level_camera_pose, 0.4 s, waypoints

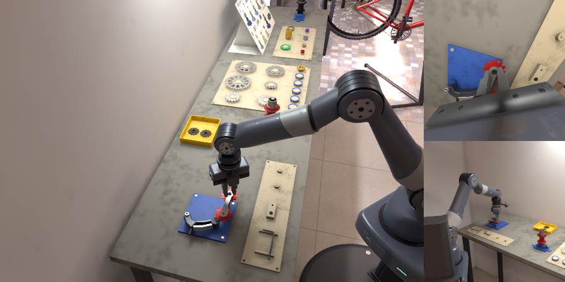R 18 852 697, 0 100 1, 96 -1 29, 16. Base. Camera 929, -3 67 74, 100 4 0
R504713424500600501596499529016 B500500500

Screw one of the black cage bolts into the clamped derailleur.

R505713424500600501541499591000
